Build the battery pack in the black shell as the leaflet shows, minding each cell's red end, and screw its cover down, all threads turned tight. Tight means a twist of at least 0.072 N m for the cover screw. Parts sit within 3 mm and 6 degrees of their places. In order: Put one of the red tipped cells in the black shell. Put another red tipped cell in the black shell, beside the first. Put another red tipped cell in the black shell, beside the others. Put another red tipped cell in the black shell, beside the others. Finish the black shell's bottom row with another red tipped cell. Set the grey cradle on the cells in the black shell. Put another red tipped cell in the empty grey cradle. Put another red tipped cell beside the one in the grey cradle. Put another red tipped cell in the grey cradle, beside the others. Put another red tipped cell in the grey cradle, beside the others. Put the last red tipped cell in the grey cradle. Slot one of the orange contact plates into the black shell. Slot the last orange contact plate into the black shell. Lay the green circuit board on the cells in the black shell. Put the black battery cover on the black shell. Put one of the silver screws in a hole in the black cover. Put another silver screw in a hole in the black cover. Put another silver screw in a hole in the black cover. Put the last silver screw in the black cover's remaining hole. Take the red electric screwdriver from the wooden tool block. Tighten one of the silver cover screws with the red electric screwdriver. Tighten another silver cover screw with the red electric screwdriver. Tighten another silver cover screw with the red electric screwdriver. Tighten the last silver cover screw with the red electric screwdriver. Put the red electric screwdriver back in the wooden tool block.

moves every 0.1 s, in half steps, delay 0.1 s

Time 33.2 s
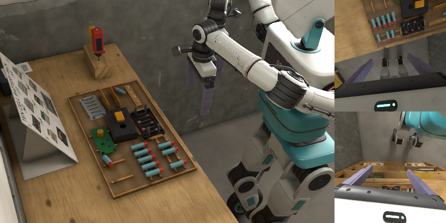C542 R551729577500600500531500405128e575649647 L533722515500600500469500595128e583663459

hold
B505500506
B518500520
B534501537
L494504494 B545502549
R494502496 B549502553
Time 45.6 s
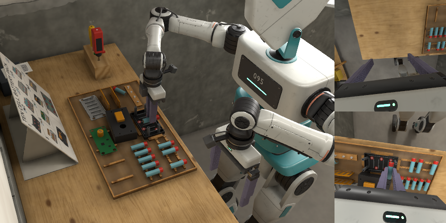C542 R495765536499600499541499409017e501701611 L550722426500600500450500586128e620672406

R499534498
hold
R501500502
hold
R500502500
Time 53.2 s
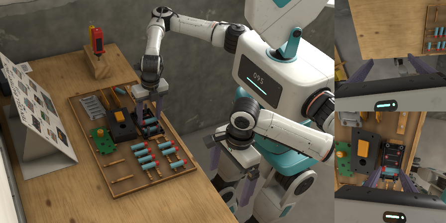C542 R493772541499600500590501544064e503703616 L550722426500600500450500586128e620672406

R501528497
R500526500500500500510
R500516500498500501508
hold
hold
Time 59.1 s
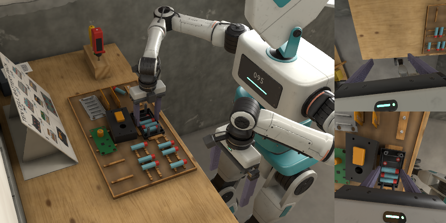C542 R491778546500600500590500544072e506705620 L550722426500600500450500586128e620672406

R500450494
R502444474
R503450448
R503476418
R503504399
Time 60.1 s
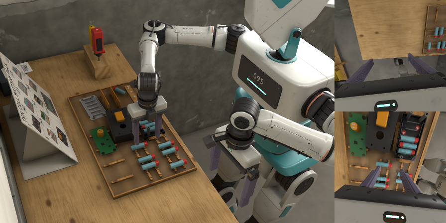C542 R492770511500600501590500544072e495703585 L550722426500600500450500586128e620672406

R500512445
R499506473
R499502492498502501500
hold
hold
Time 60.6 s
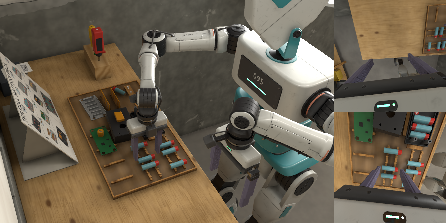C542 R492773498500600500590500543072e496704573 L550722426500600500450500586128e620672406

R499514498
R499528498
R498524501
R498510501500500500487
R500502500
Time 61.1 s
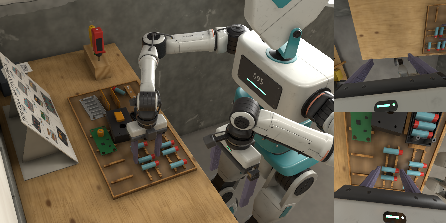C542 R492777498500600500590500543072e496706573 L550722426500600500450500586128e620672406

hold
hold
hold
hold
R500494500
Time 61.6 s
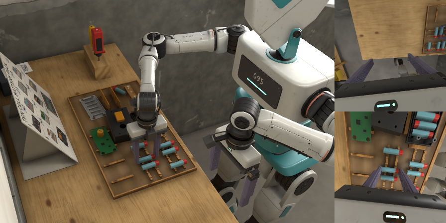C542 R492777497500600500590500543064e496707573 L550722426500600500450500586128e620672406

R501470502
R499444504500494500500
R499444515500472500500
R497458528500450500500
R497478541500434500500
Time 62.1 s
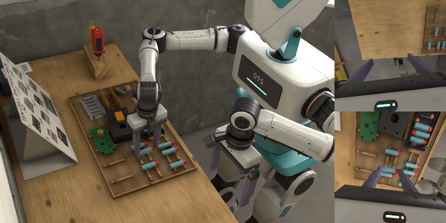C542 R492768499500600500586500551064e496702574 L550722426500600500450500586128e620672406

R497492547500422500500
R498498549500418500500
R496500550503416501500
R496500550503416501500e503494546
R496500548502416499500e505494545
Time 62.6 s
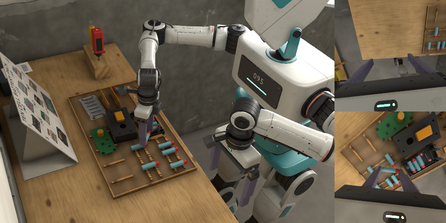C542 R491765512499600500529501596064e495701587 L550722426500600500450500586128e620672406

R496500548500416500500e506498549
R498500549500418500500
R498498549502418499500
R498500549502416499500
R496500550502416499500
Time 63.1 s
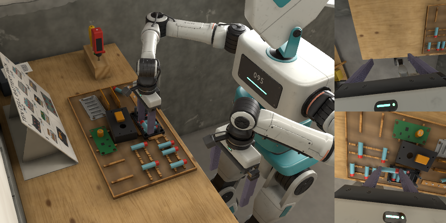C542 R490765526499600500451500587064e498701601 L550722426500600500450500586128e620672406

R496498550500416500500
R496498548500416500500
R496500548502416499500
R496500550502416499500
R498500549502416499500e520496546
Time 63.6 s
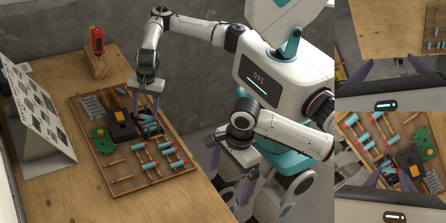C542 R489764541500600500401500517064e502702614 L550722426500600500450500586128e620672406

R499506545500422500500e521494541
R497512539500432500500
R496528525501456502500
R499540511503480501500
R501528504502492499500
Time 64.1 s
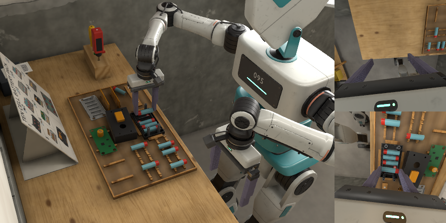C542 R489769551499600500409499459064e508702624 L550722426500600500450500586128e620672406

hold
hold
hold
R498514501500498500500
R496526501
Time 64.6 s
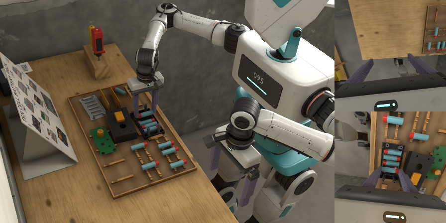C542 R489772551499600500410499457064e508703624 L550722426500600500450500586128e620672406

R498530501
R500526500498500501510
R500516500498500501508
hold
hold
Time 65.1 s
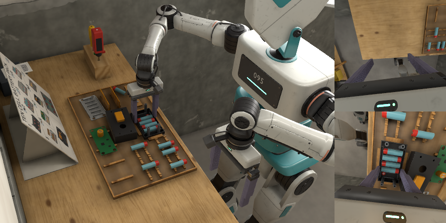C542 R488778551499600499410499456074e508705624 L550722426500600500450500586128e620672406

R500496500
R502474499
R502450493
R503442473
R508448449
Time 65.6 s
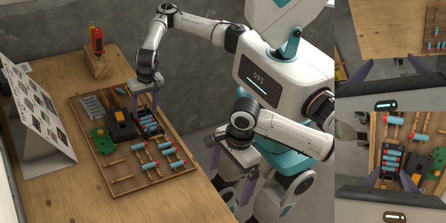C542 R489772551499600499410499456072e508704624 L550722426500600500450500586128e620672406

R510474420
R511500399e457494407
R514514389
R514516389
R514516389
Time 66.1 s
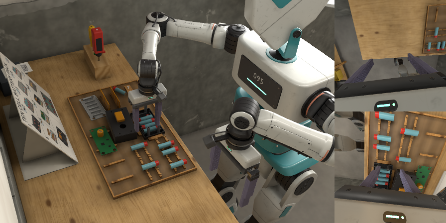C542 R491767528500600500410500456072e498702603 L550722426500600500450500586128e620672406

R514516389
R513516392
R513516398
R510514418
R506510445
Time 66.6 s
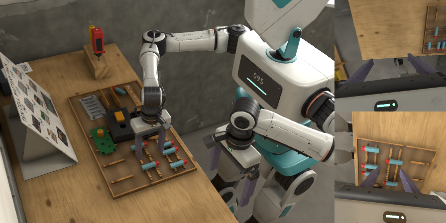C542 R495772495500600500410500456072e496704573 L550722426500600500450500586128e620672406

R502504474
hold
R499500498
hold
R500504500
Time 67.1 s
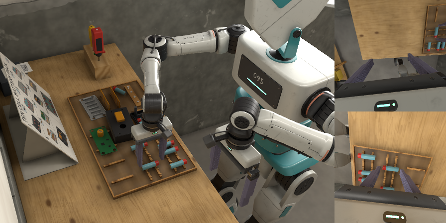C542 R496772490499600500410499457072e497705565 L550722426500600500450500586128e620672406

R498516501
R498528501
R497524499
R499510498500500500487
hold
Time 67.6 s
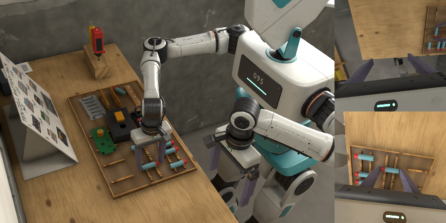C542 R495777490499600500410499457072e497707565 L550722426500600500450500586128e620672406

hold
hold
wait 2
R498496501
R499474504
R498454513
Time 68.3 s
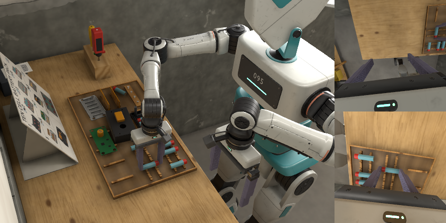C542 R496777490499600500410499457064e497707565 L550722426500600500450500586128e620672406

R495454542
R488468574
R483478599
R484482613
R483484616
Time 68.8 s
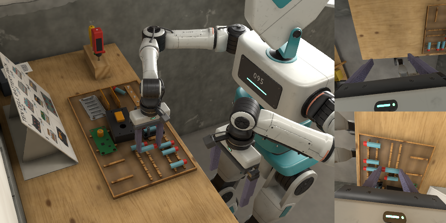C542 R493767505499600499410498457064e495703581 L550722426500600500450500586128e620672406

R481484617e517488609
R481484617e527488609
R483484616e534494605
R484486613e542496598
R484490605e545496586
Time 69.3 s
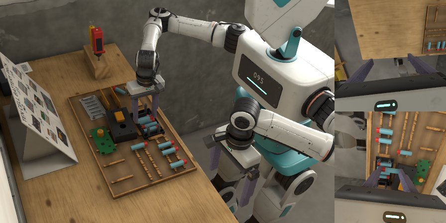C542 R489763534499600499410499457064e502701612 L550722426500600500450500586128e620672406

R487512579
R493534547
R497548522
R498548507
R500530500
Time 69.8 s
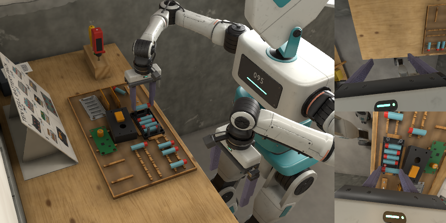C542 R486768556500600500410499457064e510702627 L550722426500600500450500586128e620672406

hold
hold
hold
R500514500
R502526499
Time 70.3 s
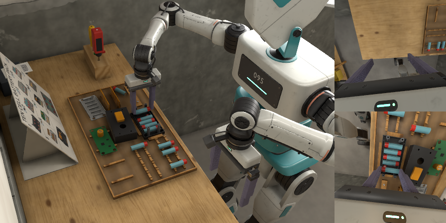C542 R486771556499600500410499457064e510703627 L550722426500600500450500586128e620672406

R502530499
R500526500500500500510
R500514500500500500508
R500504500
hold
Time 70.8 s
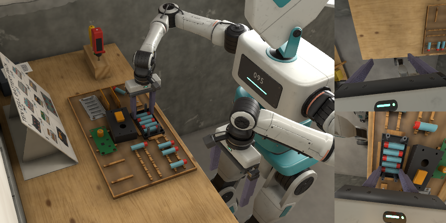C542 R486778556500600500410499456070e510705627 L550722426500600500450500586128e620672406

R500496500
R500470500
R498444501500500500460
R494434502500506500460
R482440504500516500480
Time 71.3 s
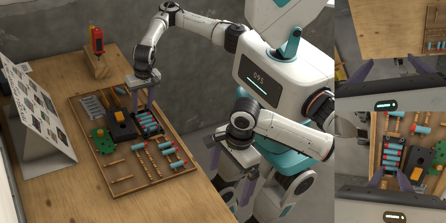C542 R486770556499600500410499457040e510703627 L550722426500600500450500586128e620672406

R459468510500534500500
R438498515499552498500
R418512520499568498500e489498487
R406516522500578500500e484496478
R402516523501580502500
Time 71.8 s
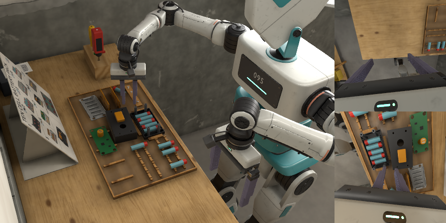C542 R470765560501600499400501503031e509702625 L550722426500600500450500586128e620672406

R402516523501582502500
R402516523501582502500
R404516523501580502500
R412516520501572502500
R426518517501560502500
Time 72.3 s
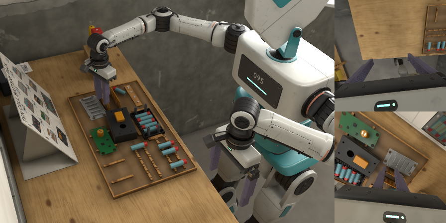C542 R444769567501600499431501572031e503703615 L550722426500600500450500586128e620672406

R453528510501538504500
R477536506501518504500
R491526503501508502500
R496508501501502502500
hold
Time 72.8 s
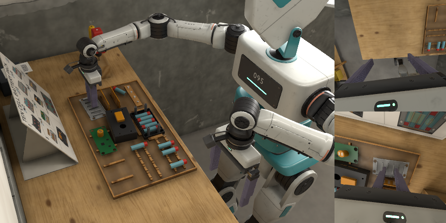C542 R435776569500600500451501587031e500705607 L550722426500600500450500586128e620672406

hold
R500518500
R500534500
R498526501
R500510500500500500487
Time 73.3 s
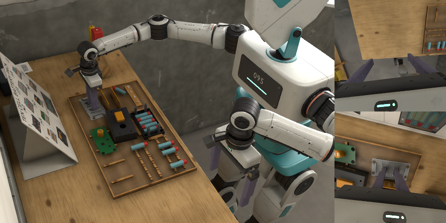C542 R435780569500600500451500587031e500707607 L550722426500600500450500586128e620672406

hold
hold
hold
R500494500
R500470500
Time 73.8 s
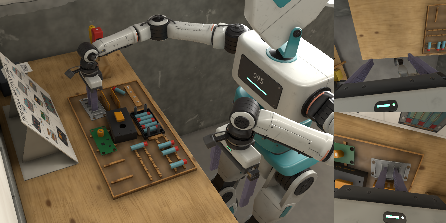C542 R435781569500600500451500587024e500707606 L550722426500600500450500586128e620672406

R506444498
R528432490
R556432478
R584454467500502500500
R603478460499504498500e520490546
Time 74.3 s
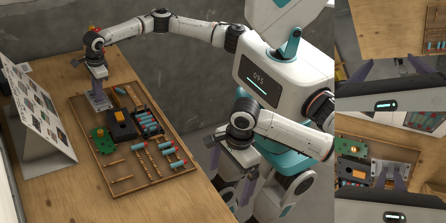C542 R443766565499600500451499587024e501702612 L550722426500600500450500586128e620672406

R612492457499504498500e517494536
R614494456499504496500e513496525
R614492456501504496500
R612492457
R605496460499504498500
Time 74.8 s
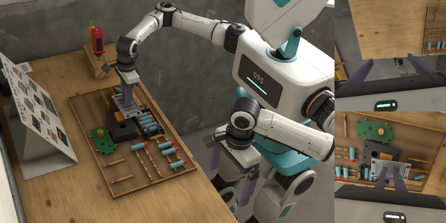C542 R470763554498600500454499589024e506701621 L550722426500600500450500586128e620671406

R593502463
R564518476
R531532487
R511526494
hold
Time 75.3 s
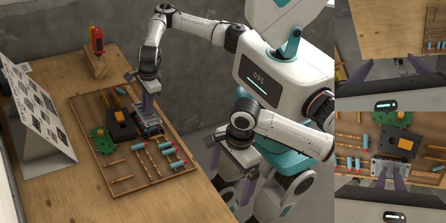C542 R491767547499600500456500590024e506702620 L550722426500600500450500586128e620672406

hold
hold
R500502500500502500500
R499506498
R499508498
R500510500
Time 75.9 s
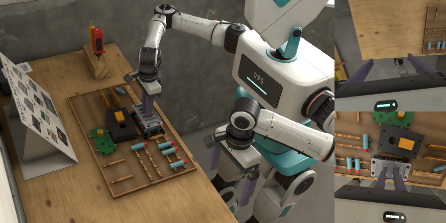C542 R491768546499600500457500590024e506703620 L550722426500600500450500586128e620672406

R500510500
R500512500
R500512500
R500510500
R500510500
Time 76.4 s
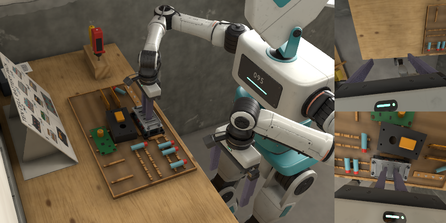C542 R491771546499600500457500590024e506704620 L550722426500600500450500586128e620672406

R500510500
R500512500
R500512500
R500510500
R500510500
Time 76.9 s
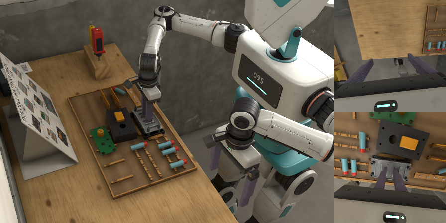C542 R491774546499600500457500590024e506705620 L550722426500600500450500586128e620672406

hold
R500502500
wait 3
R500500500500500500510
R500500500500500500507
hold
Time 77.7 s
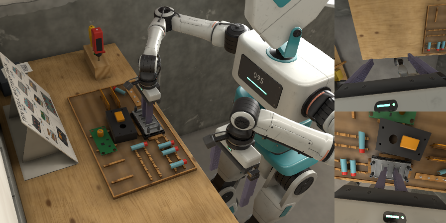C542 R491775546499600500457500590024e506705620 L550722426500600500450500586128e620672406

hold
R500490500
R501462497
R507444489500492500540e493474492
R519454470500474500540
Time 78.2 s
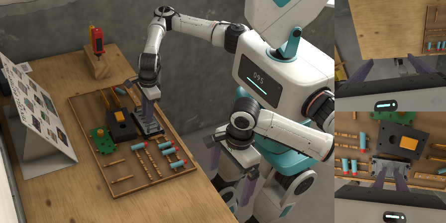C542 R491771546499600500457500590031e506704620 L550722426500600500450500586128e620672406

R530476447502454499540
R543498422502434499540
R552512406500422500500
R556518400500416500500
R558518399500414500500
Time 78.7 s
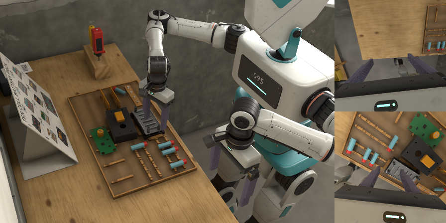C542 R500766529499600500419499559072e499702604 L550722426500600500450500586128e620672406

R558518399499416498500
R556516400497418499500
R552514406498420501500
R546512420498432501500e509500416
R533510442498452501500
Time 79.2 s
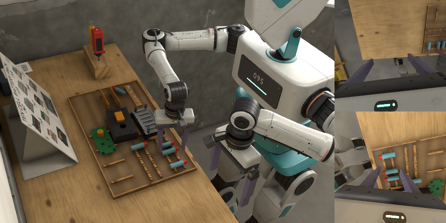C542 R516771501500600501402500482072e496705573 L550722426500600500450500586128e620672406

R520508466498470501500
R508504487499486498500
R501500497
hold
hold
